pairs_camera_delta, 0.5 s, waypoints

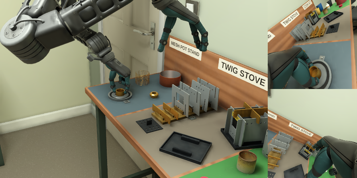R 134 -121 852, 0 91 42, 98 -9 20, 96, tips 15 -12 123, 21 106 124, 4 106 125, -13 107 122. L -57 6 1282, -1 91 42, -96 -13 26, 21, tips 15 -21 124, 15 -69 125, 6 -44 63, -10 -43 56. Base. Camera 571, 0 -91 -42

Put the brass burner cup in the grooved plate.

R: position x=+0 y=+0 z=+0 | L: position x=+0 y=+0 z=+0 grip=+21 thumb thumb_x=+0 thumb_y=+13 thumb_z=+0 index index_x=+0 index_y=-17 index_z=+0 middle middle_x=+0 middle_y=+1 middle_z=+7 ring ring_x=+0 ring_y=+2 ring_z=+5
